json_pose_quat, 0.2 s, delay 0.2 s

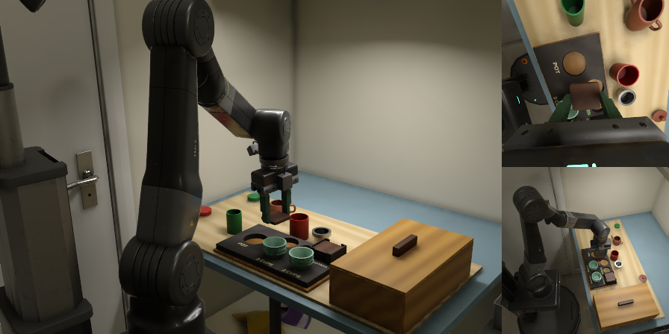R 442 133 112, 4 2 -100, 100 3 4, 53. Base. Camera -339 -805 641, 57 76 -32, 79 -61 -3
{"arm": {"position": [0.442, 0.133, 0.112], "rotation": [0.010, 0.698, 0.716, 0.021], "gripper": 0.053}, "base": [0.000, 0.000, 0.000]}

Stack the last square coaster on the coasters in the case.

{"arm": {"position": [0.476, 0.040, 0.112], "rotation": [0.027, 0.667, 0.745, 0.020], "gripper": 0.047}}
